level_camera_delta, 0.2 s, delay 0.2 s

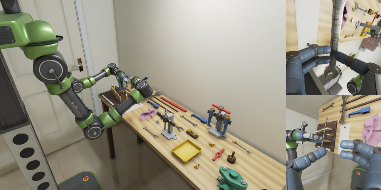R -51 557 1077, -5 62 78, 60 65 -48, 25, tips 0 -21 130, 12 20 130, -12 20 131. L -142 659 1232, 38 73 -57, 54 -67 -50, 7, tips 0 11 130, 12 -13 131, -12 -13 131. Base. Camera 1679, -1 50 87, 100 2 0

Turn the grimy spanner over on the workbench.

R490489582527488568501t500499500i500500501m500500500 L498429519447490472493t500488491i500510494m500511495
